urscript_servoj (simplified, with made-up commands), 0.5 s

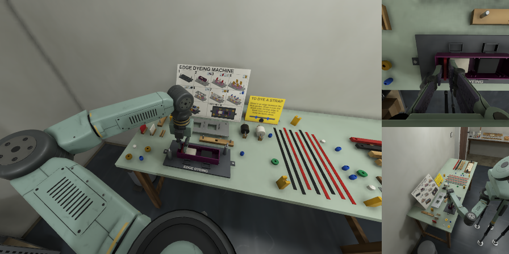R joints -59 101 82 125 77 90 -46, 611 -33 71, 0 0 -100, -35 -94 0, 14. Torso joints 617. Base. Camera 237 -12 551, 71 -11 -70, -15 -99 0
servoj([-1.0281, 1.7654, 1.4367, 2.1810, 1.3359, 1.5710, -0.8096])
rq_move(225)
set_torso([0.617])
set_base([0.000, 0.000, 0.0000])

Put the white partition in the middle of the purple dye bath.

servoj([-1.0379, 1.7927, 1.3852, 2.1220, 1.2854, 1.6122, -0.7543])
rq_move(200)
set_base([0.000, 0.000, 0.0001])
